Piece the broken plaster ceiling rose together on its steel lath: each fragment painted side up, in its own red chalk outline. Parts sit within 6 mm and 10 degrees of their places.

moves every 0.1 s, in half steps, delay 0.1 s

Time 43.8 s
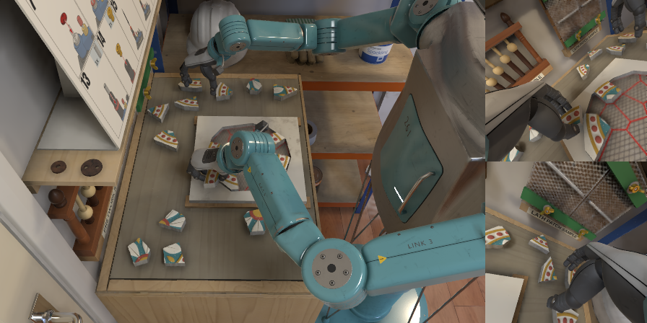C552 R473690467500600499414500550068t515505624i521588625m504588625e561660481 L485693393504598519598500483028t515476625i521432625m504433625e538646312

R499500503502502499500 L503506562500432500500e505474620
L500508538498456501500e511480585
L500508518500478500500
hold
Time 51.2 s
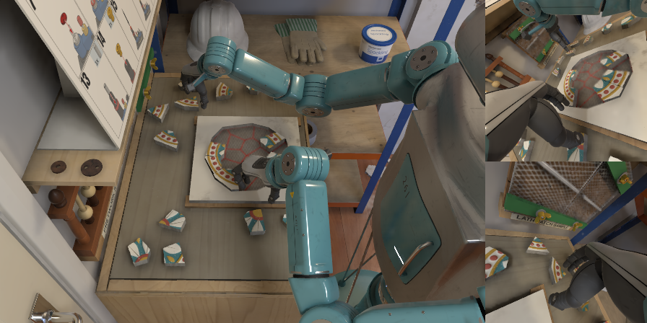C552 R471690454500600500440500580060t515510624i521584625m504584625e550677442 L513690377500600500575500434060t515491624i521416626m504416625e538668294

R480504395509456491500 L544502429500570500500
R478504378510448490500 L552502418500582500500
R476504374511446492500 L554500415499586498500
R475506373512446493500 L553500417499586498500
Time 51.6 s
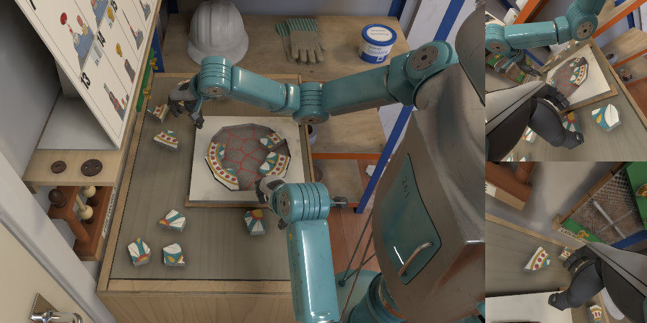C552 R467690432506600508417500556060t515509624i521584625m504584625e547677435 L522690362499600500532501405060t515491624i521416626m504416625e540669276

R477508372512446493500 L548500425499578498500
R477504372513444495500 L535500447499556498500
R478506374514444497500 L521500471499532498500
R478506374515446499500e474474464 L509502486499514498500
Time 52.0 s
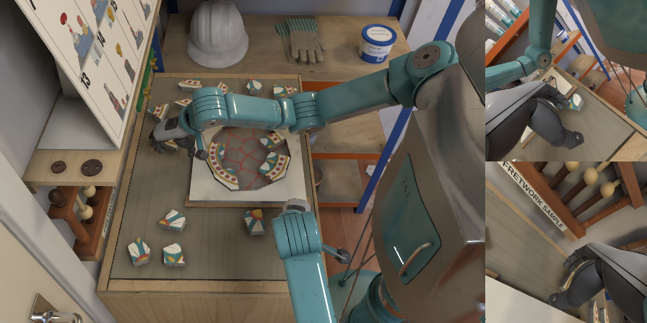C552 R461692405504598521402500518060t515509624i521584625m504584625e542675424 L531690348499600500484500401060t515491624i521416626m504416625e543666261

R478506374513446500500e472468465
R479506375513446502500e477472453
R481506374513446502500
R481504374514446504500
